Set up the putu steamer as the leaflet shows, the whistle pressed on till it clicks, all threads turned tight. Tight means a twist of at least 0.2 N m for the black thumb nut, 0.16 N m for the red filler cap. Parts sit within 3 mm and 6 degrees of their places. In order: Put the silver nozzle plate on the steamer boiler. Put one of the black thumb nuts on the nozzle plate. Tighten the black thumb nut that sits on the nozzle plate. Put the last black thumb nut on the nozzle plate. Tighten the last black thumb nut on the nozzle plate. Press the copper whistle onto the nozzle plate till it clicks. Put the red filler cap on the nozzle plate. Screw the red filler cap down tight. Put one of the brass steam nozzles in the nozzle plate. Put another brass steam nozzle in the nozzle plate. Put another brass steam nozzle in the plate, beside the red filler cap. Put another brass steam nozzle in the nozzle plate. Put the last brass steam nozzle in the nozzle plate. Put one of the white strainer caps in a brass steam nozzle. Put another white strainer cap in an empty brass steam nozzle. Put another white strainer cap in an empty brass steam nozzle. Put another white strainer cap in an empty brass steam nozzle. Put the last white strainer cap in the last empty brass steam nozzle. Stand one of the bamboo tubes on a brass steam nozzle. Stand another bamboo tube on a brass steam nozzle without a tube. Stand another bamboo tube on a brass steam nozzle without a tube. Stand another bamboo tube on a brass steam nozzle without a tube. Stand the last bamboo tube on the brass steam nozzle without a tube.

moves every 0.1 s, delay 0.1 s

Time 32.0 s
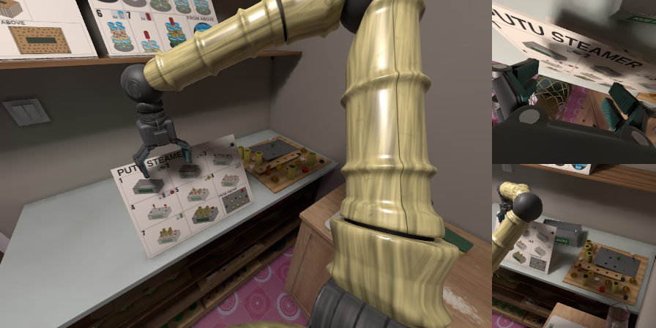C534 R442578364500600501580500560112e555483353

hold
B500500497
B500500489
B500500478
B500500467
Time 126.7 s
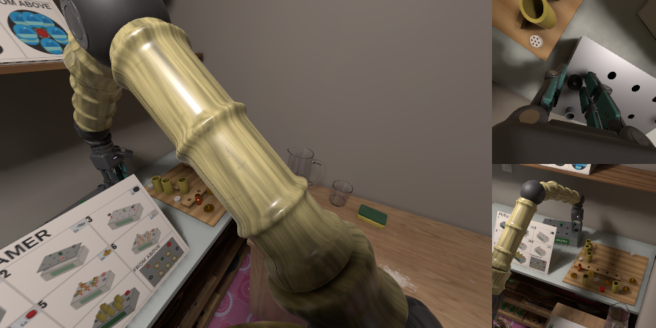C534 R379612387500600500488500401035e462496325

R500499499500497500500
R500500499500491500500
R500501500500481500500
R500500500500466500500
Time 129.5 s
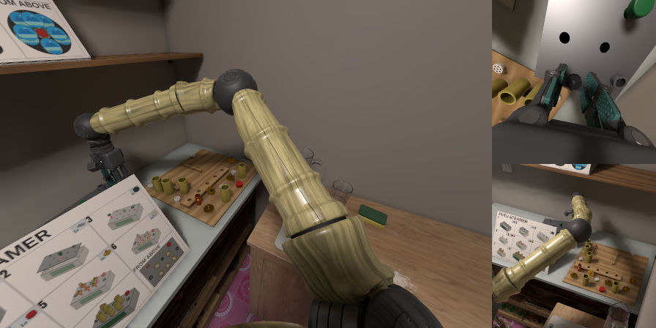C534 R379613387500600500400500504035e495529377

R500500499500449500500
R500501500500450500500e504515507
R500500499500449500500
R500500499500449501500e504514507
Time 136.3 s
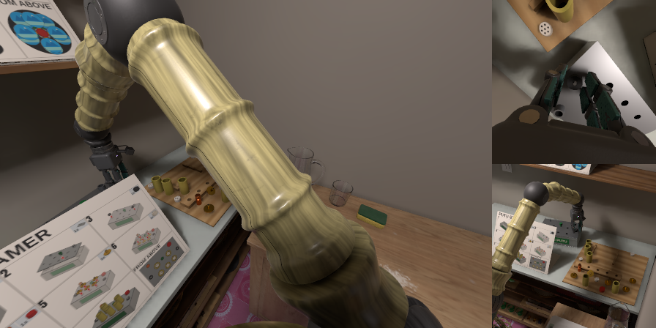C534 R379612387500600500528500404035e466496330

R500499500500449500500
R499499499500449500500e518509528
R500501499500449500500
R501501501500449500500
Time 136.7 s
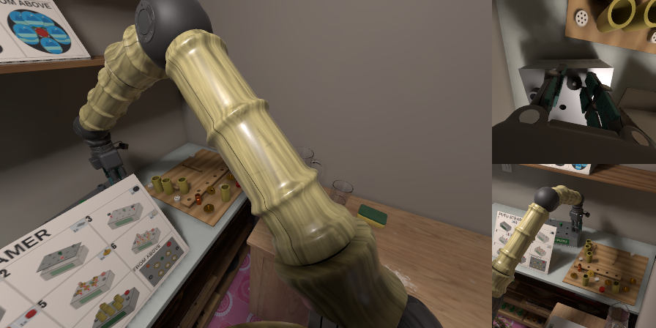C534 R379612387500600500587500451035e475499343

R500500500499449500500e516513526
R499499499499449500500
R500500500500450500500e515515523
R500500499500449500500
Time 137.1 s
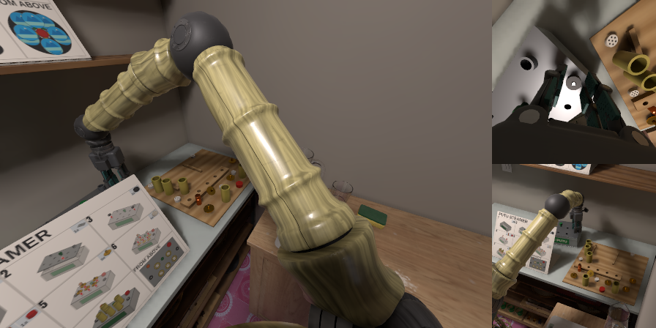C534 R379613387500600500596500526035e481504353

R500500499500449501500
R500500500500450501500e513516520
R500500499500450500500
R500501500500450500500e510518518
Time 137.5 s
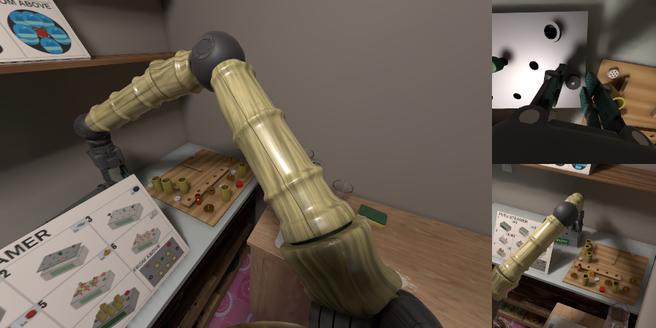C534 R379612387500600500550500587035e487511363

R499500499500449500500
R500500500500449500500
R500500499500449500500e508518515
R500500499500449501500
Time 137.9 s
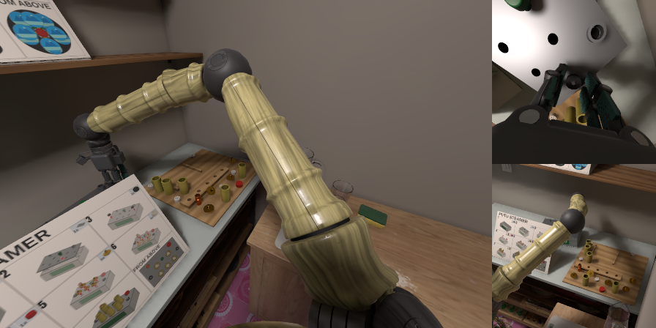C534 R379613387500600500475500597035e491518369

R500501500499449500500
R500500500500449500500e505517511
R499500499500449501500
R500500499500449501500e505516510
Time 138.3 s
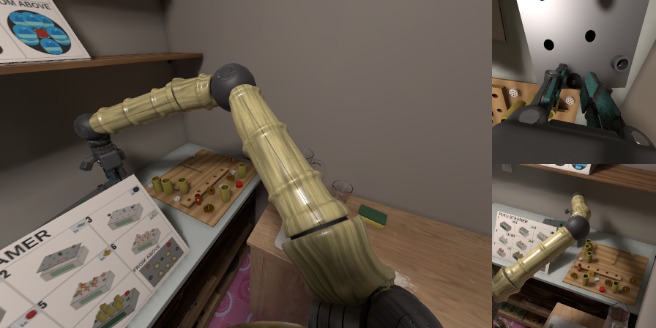C534 R379613387500600500409500542035e495528376

R501500500500449500500
R500500499500450500500e503515508
R499500499500450500500
R500500500500449501500e502514507
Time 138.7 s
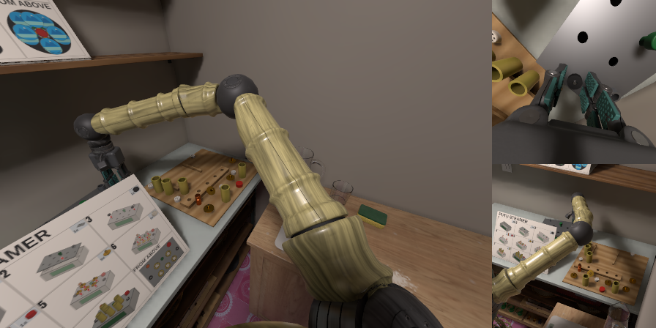C534 R379613387500600500403500476035e496533379

R500500500500449501500
R500500500500449500500e503514506
R500500499500458500500
R500501499500472500500
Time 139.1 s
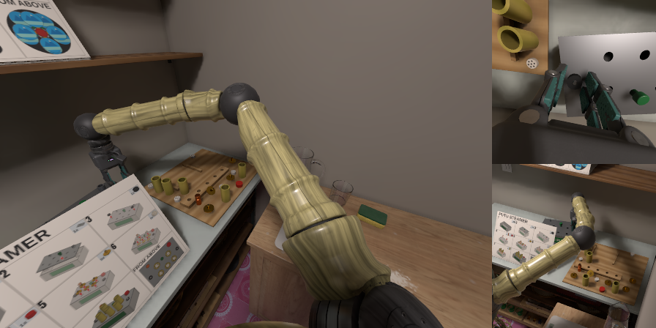C534 R379613387500600500455500411035e497539382

R500500500500485500500
hold
hold
R500500499500500500483
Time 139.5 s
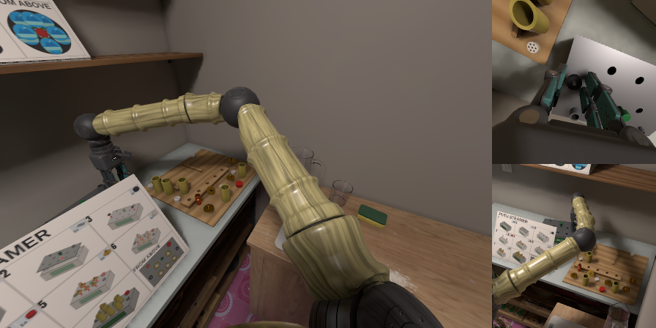C534 R379613387500600500473500404035e497540382

hold
hold
hold
R500500500500501500500
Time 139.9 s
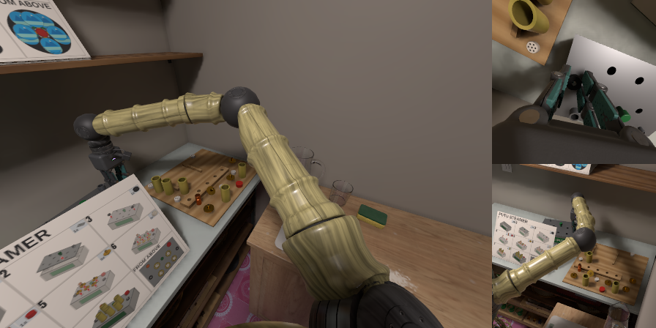C534 R379613387500600500474500404023e497540382

R500500500500514500494e500500500
R500500500500534500500
R500500500500547500500e498490496
R500500500500551499500
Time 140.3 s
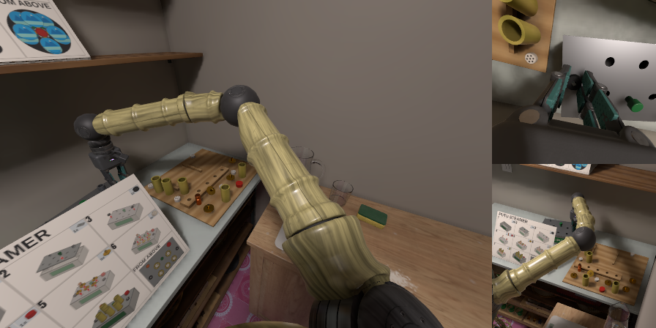C534 R379613387500600500435500424023e497538381

R500499500500551499500e497486493
R500499500500552499500
R500499500500553499500e496485492
R500499500501553499500
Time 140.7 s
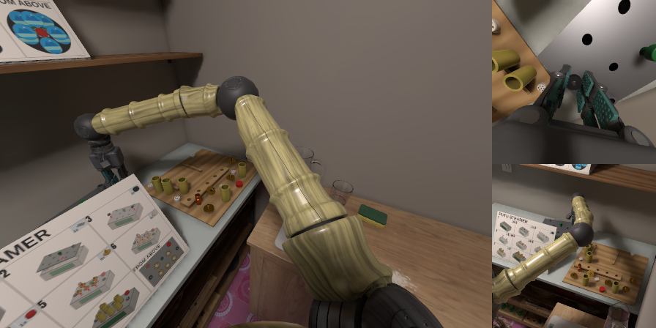C534 R379613387499600499400499493023e496531378

R500499500501553499500e495485491
R500499500500553499500
R500499501500553499500
R500499501500553499500e493483488
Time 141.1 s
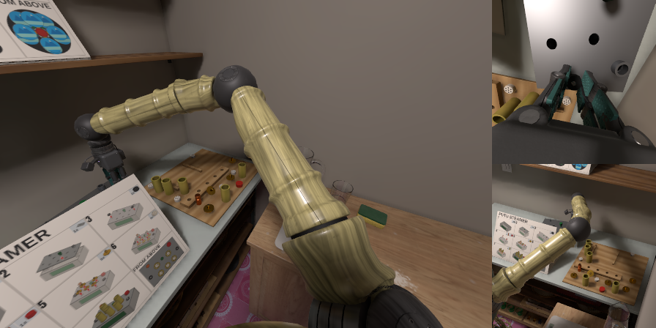C534 R379613386499600500420499560023e494526375

R500499500500553499500
R500499501500553499500e491484487
R500499501500554498500
R500499501500553499500e490483484
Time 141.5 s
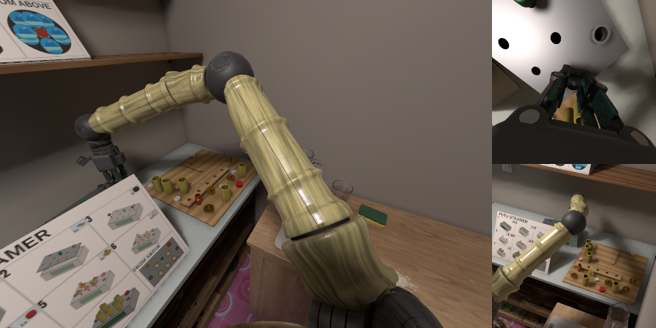C534 R379613387499600500499500600023e490517368

R500499501500553499500
R500499501500553499500e489483482
R500499501500553499500
R500499501501553499500e487483479
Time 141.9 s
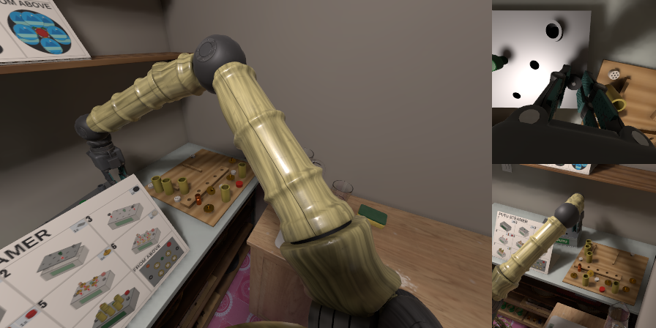C534 R379613386499600499564501577023e487511363

R500499501501553499500
R500499501500554499500
R500498501501553499500e484485475
R500498501501553499500
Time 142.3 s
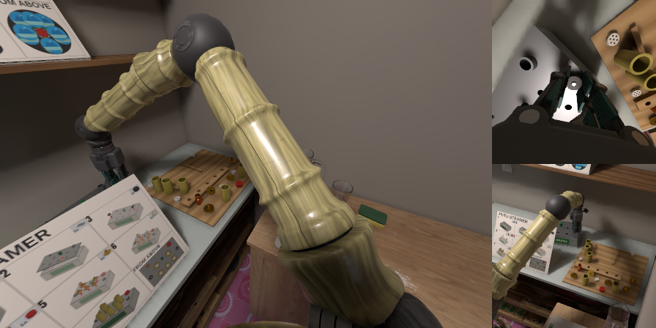C534 R379613386499600499600501506023e481504353

R500498501500553499500
R500498501501553499500e480488472
R500498501501553499500
R500498502501553499500
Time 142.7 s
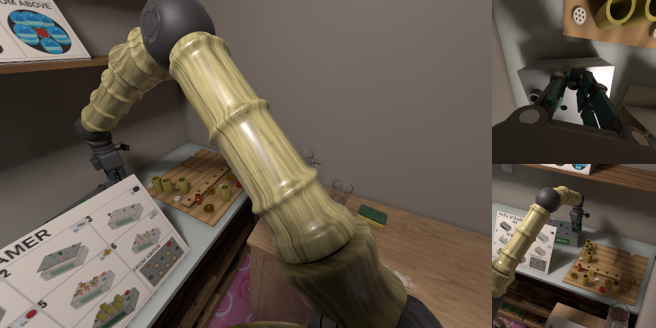C534 R379613386499600499566500425023e472498339

R500498502500553499500e479495471
R500498502500553499500
R500498502501543499500e482498476
R500498502501522499500
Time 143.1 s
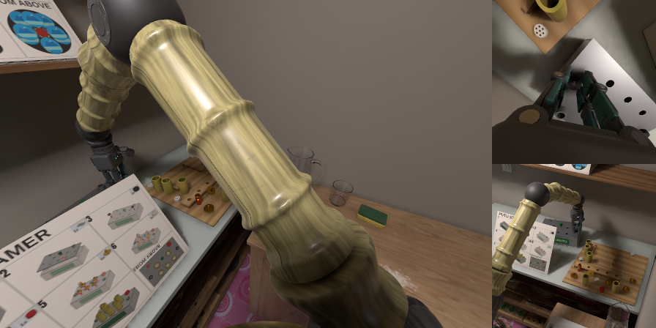C534 R379613386499600499496499400023e464496328

hold
hold
R500500500500500500500
hold
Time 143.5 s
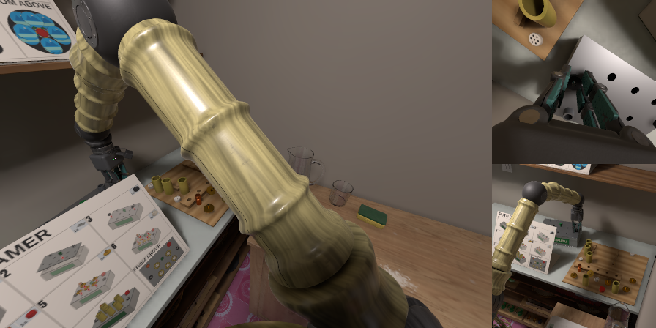C534 R379613386500600499490499400023e464496327

hold
hold
R500500500500500500500
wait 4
R500499500500499500513
R500498502501498500500
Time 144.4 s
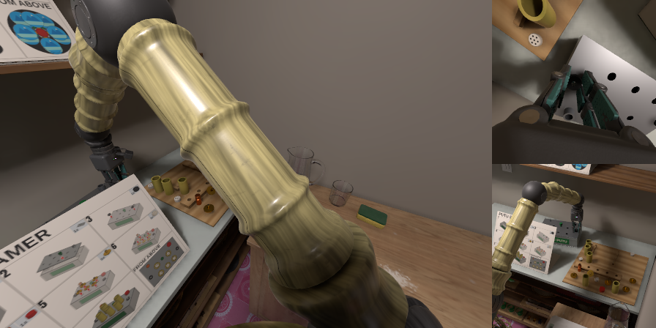C534 R379613386499600499489499401023e463496327

hold
R500499500
R500500499500496499500
R500500499500489499500
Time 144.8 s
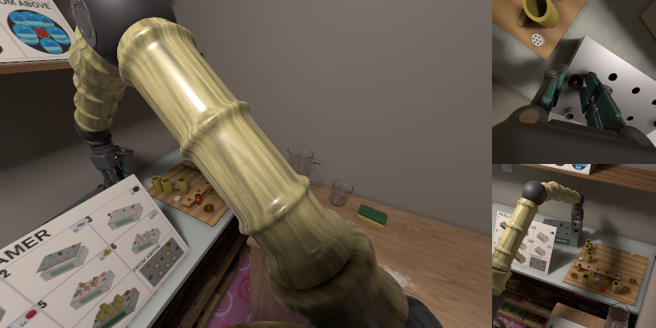C534 R379613387499600500491500400036e463496327

R500501499500476500500
R500501500500461501500
R500500500500452500500e520504528
R500500500500450500500
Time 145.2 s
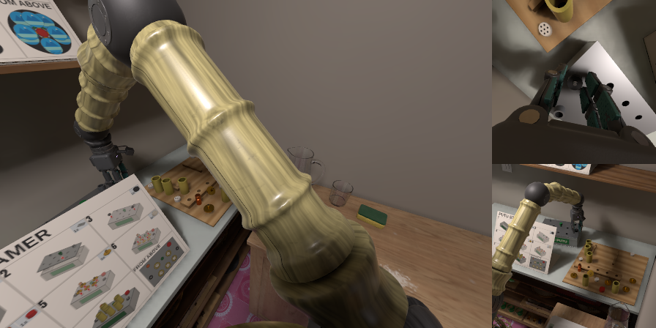C534 R379613387500600500527500404036e467496331

R500500500499450500500
R500500499499450500500
R500500500500449500500e519511527
R500499500500449500500
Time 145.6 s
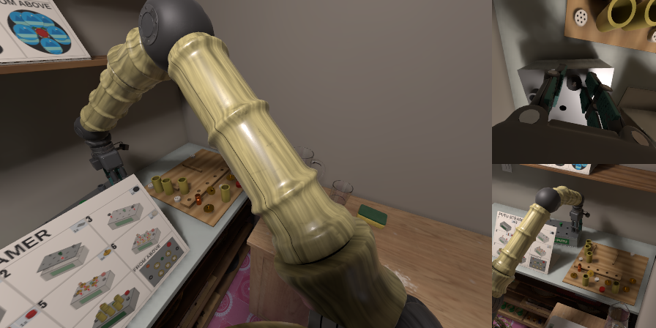C534 R379613387500600500591500459036e477501346

R500500500500449500500
R500500499500449501500e516513524
R500500499500450501500
R501500500500450500500e514516522
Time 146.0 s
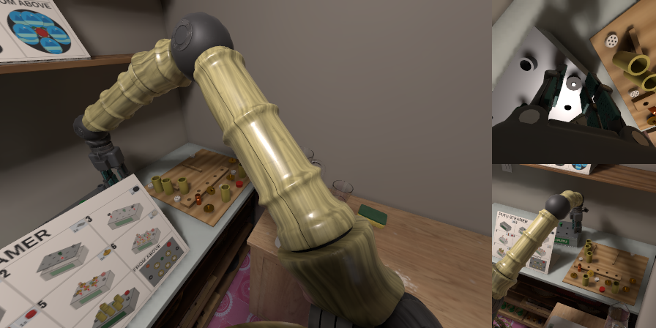C534 R379613387500600500594500535036e484506357

R500500499500449500500
R499500499499449500500
R500500499500450500500e510518519
R500500500500449500500
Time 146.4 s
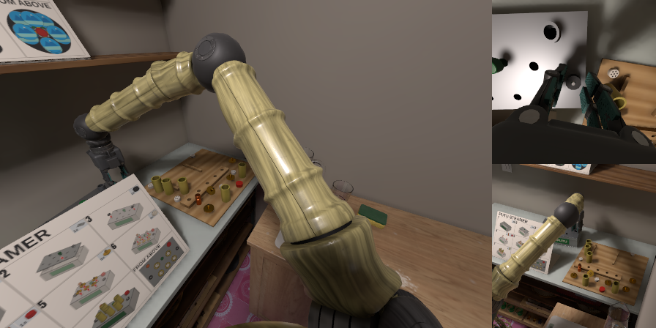C534 R379613387500600500542500591036e489514365

R500501500500449500500
R499500499500450501500e508516514
R500500499500449500500
R501500500500449500500e507518513
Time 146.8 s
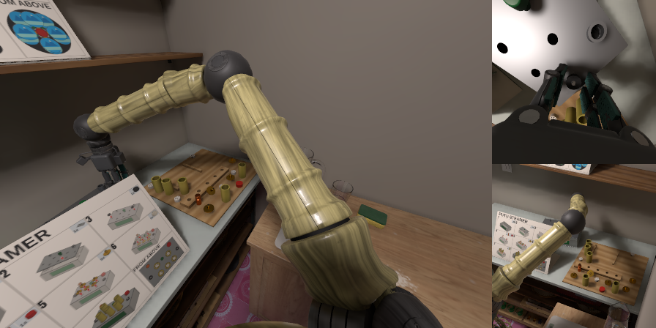C534 R379613387500600500475500597036e492519370

R500501500500449500500
R500500500500450501500
R499499499500449501500e506516511
R500499499500449500500
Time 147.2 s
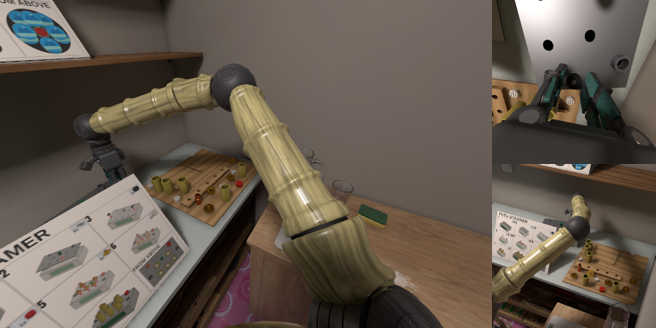C534 R379613387500600500415500552036e494526375

R500501500500449500500e504516509
R500501499500449500500
R500501499500449500500e503516508
R500499500500449500500
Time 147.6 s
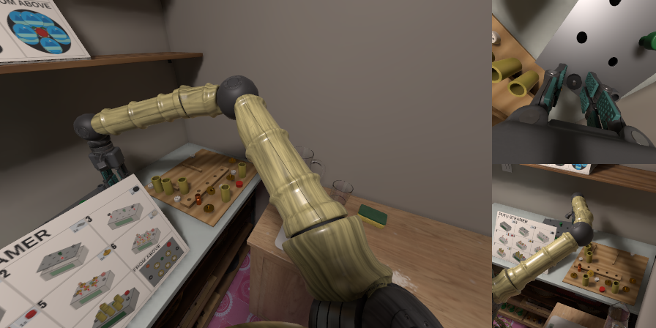C534 R379613387500600500406500467036e496535380

R500500500500450501500
R500500499500449501500e503515507
R500500499500457500500
R500501500500471500500
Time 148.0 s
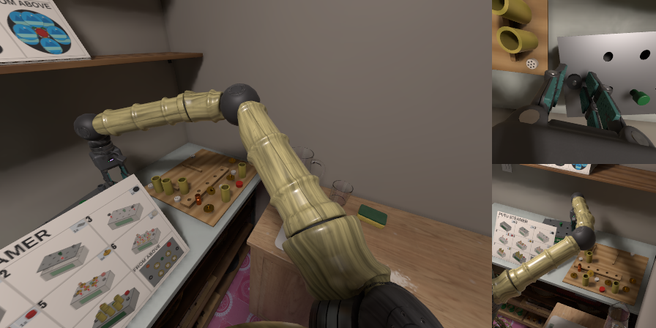C534 R379613387500600500448500415036e497539382

R500500500500484500500
hold
R500500500500499500500
R500500500500500500482
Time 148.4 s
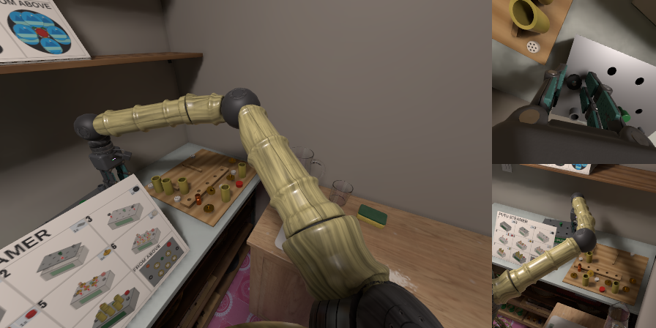C534 R379613387500600500474500403036e497541383

R500500499
hold
R500500500
R500500500500504500500
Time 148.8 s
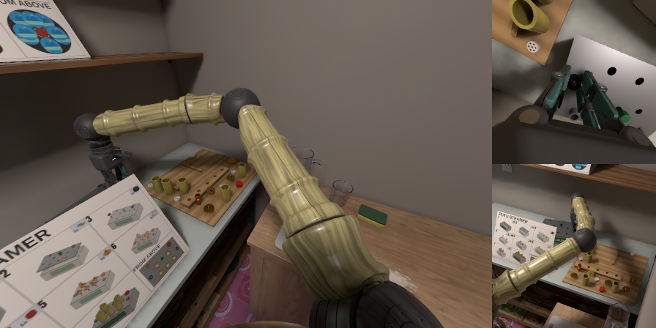C534 R379613387500600500474500403022e497541383

R500500500500522500495e499497499
R500500500500540499500
R500500500500548499500e497489495
R500500500500550500500
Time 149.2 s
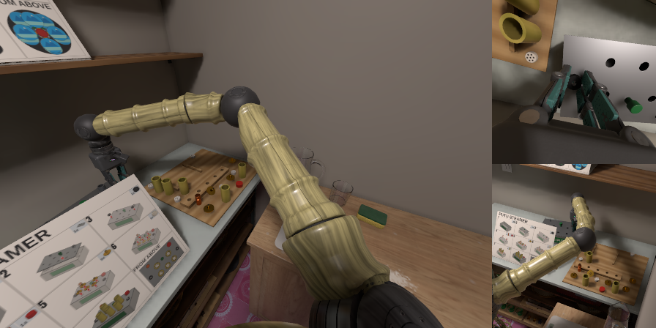C534 R379613387500600500437500422022e497538381

R500500500500552500500e497487494
R500500500500553499500
R500500500500552499500e496486492
R500500500500553499500
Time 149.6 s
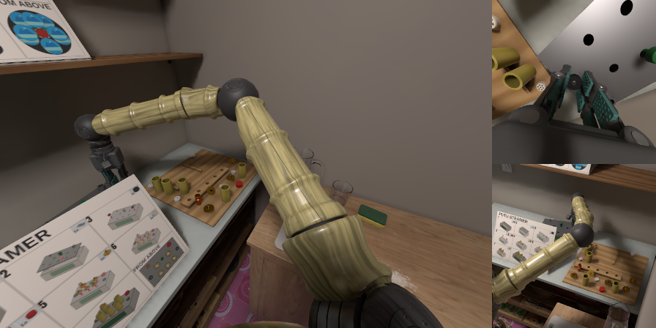C534 R379613387499600500400499490022e496532378

R500500500500554499500e495485491
R500500500500553499500
R500500500500552499500e493484489
R500500501500553499500
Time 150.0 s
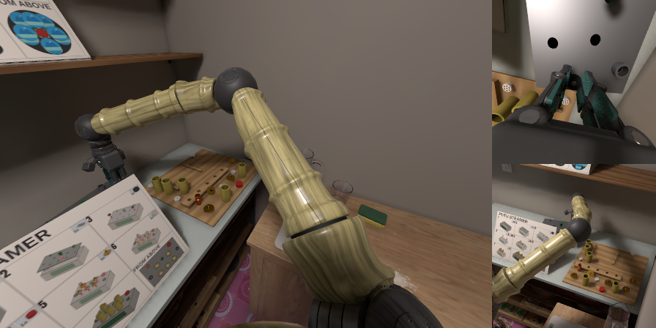C534 R379613386499600500418499557022e494526375

R500500501500553498500e492484487
R500500501500554498500
R500500501500554499500e491483485
R500499500500553499500
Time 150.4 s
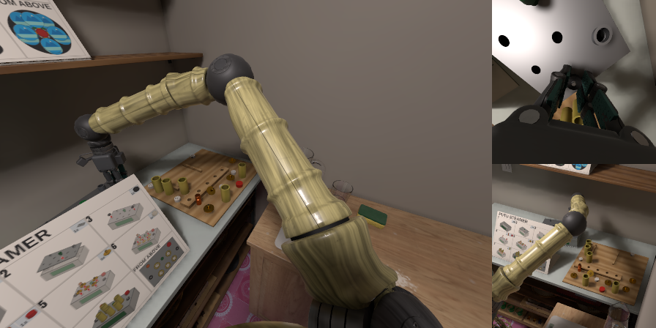C534 R379613387500600500496500600022e490517368

R500499501500553499500e490483484
R500499501500553499500
R500499501501553499500e488483480
R500499501501553499500
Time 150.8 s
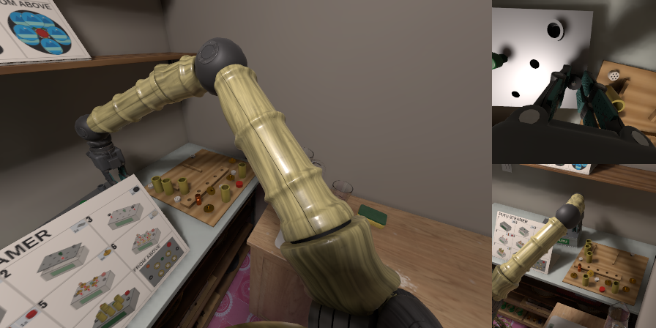C534 R379613386499600499562501578022e487512363

R500499501501553499500
R500499501501553499500e485484477
R500499501501553499500
R500499501500554499500
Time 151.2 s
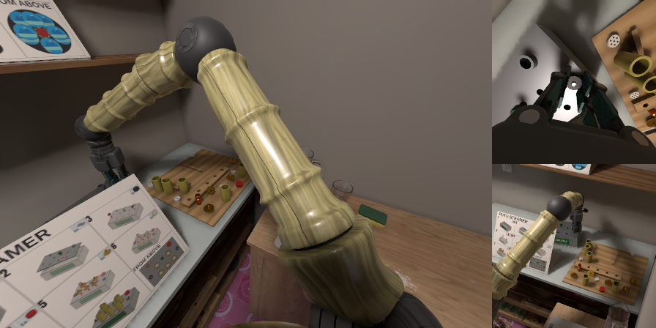C534 R379613387499600500600501509022e482504354

R500499501500553499500e482487473
R500499501501553499500
R500499501501553499500e480490471
R500499501501553498500
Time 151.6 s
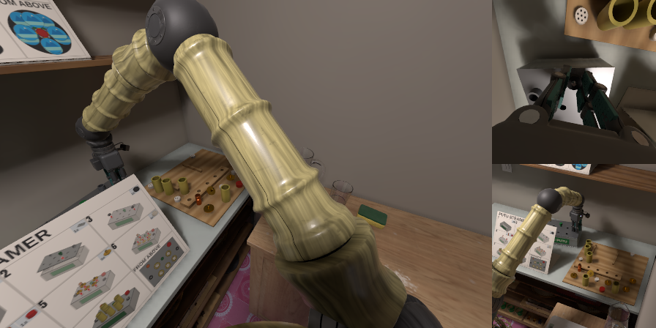C534 R379613386499600499568500426022e472498339

R500499502500553498500e479495471
R500498502501552499500
R500498502501535499500
R500498502501513500500
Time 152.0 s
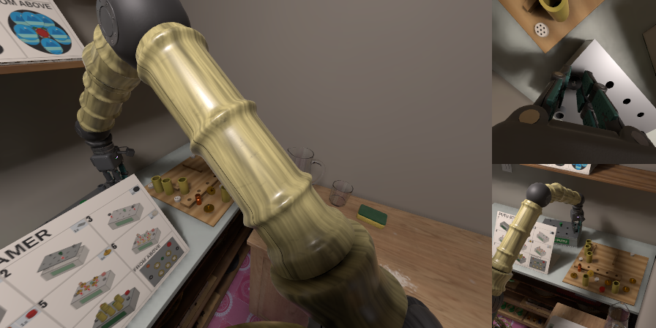C534 R379613386500600499504499400022e466496330

hold
R500498502501500500500
hold
R500500500500500500500
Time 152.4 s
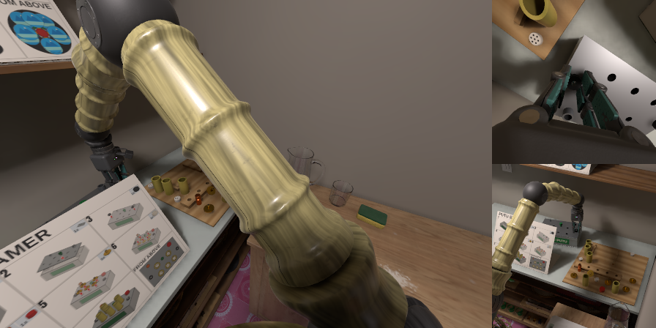C534 R379613386500600499492499400022e464496328

hold
hold
hold
R500500500500500500500
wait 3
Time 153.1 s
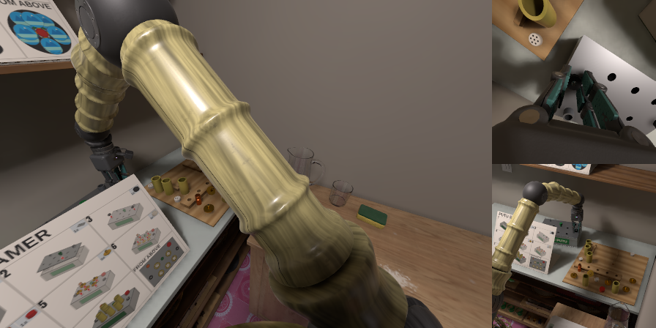C534 R379613386500600499490499400022e464496328

hold
R500499500500499500513
R500499501501498500500
R500498502
R500499500
R500500499500496500500
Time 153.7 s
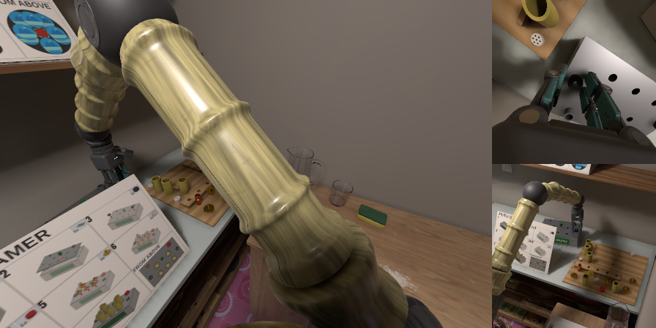C534 R379613387500600500492500400035e464496327

R500501499500489500500
R500500500500479500500
R500500500500466500500
R500500500500456500500e517504525
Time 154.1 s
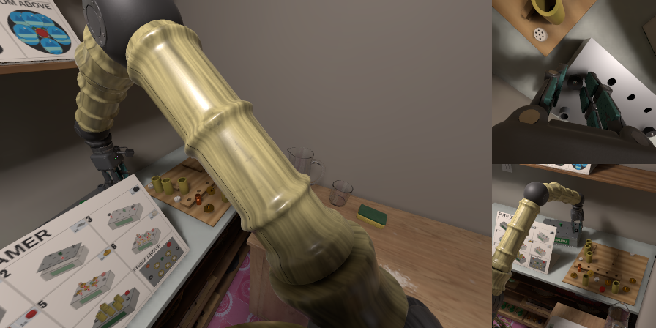C534 R379613387500600500509500400035e466496330

R500500500500453500500
R500500500500453500500
R500500499500452500500e518509526
R500500499500453500500
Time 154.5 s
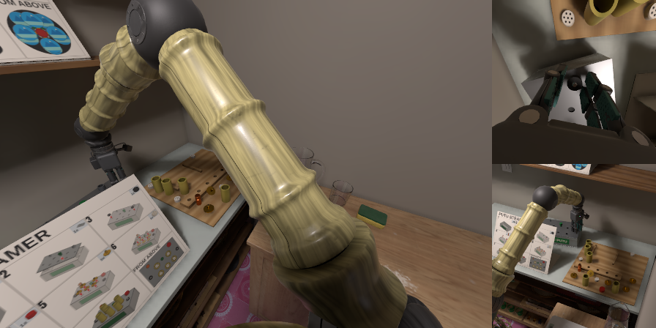C534 R379613387500600500571500429035e472498340

R500500500500453500500
R500500499499453500500e516512524
R500499499499453500500
R500500501500459501500
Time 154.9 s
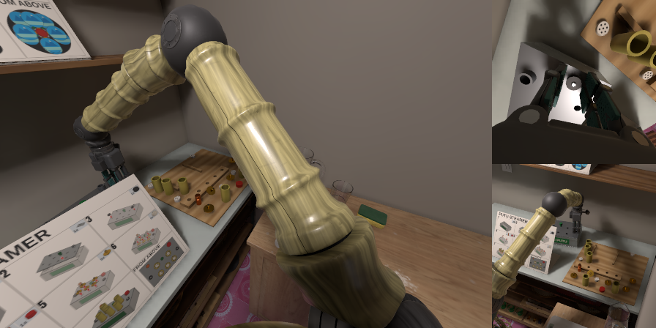C534 R379613387500600500600500504035e481504353

R500501500500471501500
R499500499500484500500e506506509
R500500499500494500500
hold
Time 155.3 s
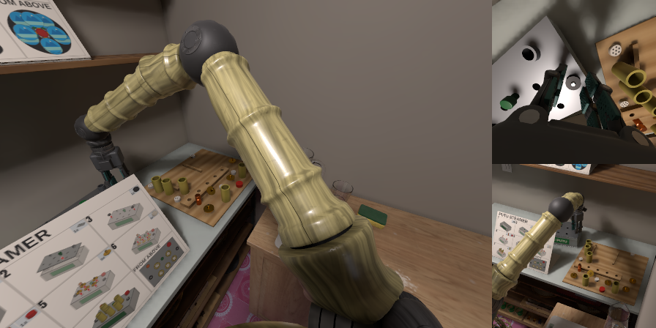C534 R379613387500600500591500541035e484507357

R500500499500500500500
R500499499500500500465
R500500500
hold
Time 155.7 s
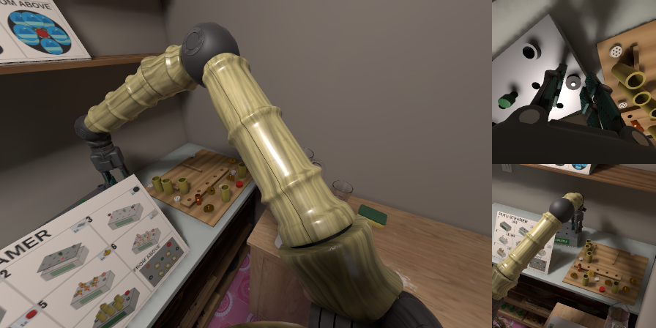C534 R379613387500600500591500541027e484507357

hold
R500500501500508500500
R500500501500523499500
R500500501500535499500
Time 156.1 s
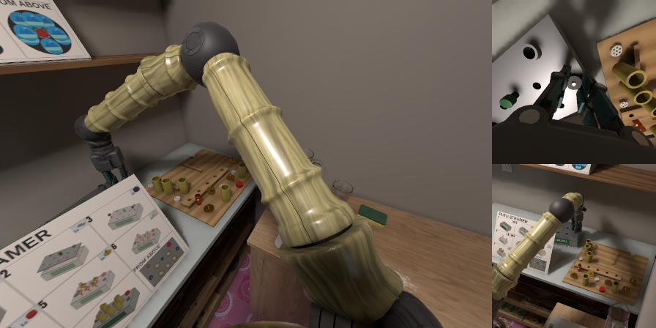C534 R379613386499600500593501537022e483506356

R500500501501539499500e489490483
R500500501501537499500
R500500501500530499500
R500500501500524499500
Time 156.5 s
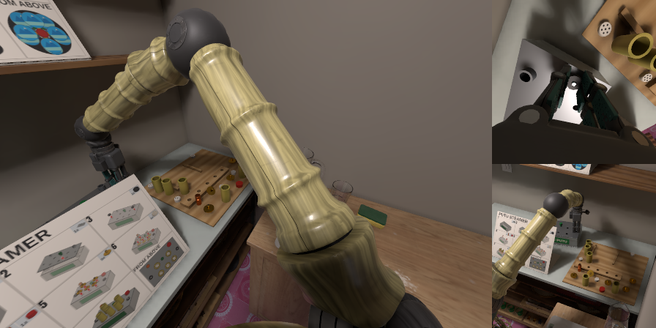C534 R379613386500600500598500478022e478502348

R500500501501523499500
R500500501501523499500
R500500501500523500500e493497490
R500500502500520500500
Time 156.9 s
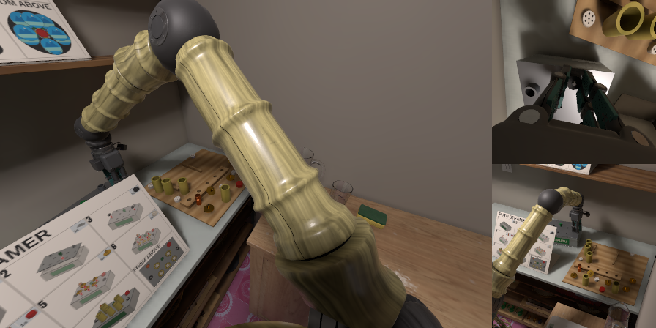C534 R379613386500600500587500451022e475500344

R500500502500515500500
R500500500500500500500
hold
hold
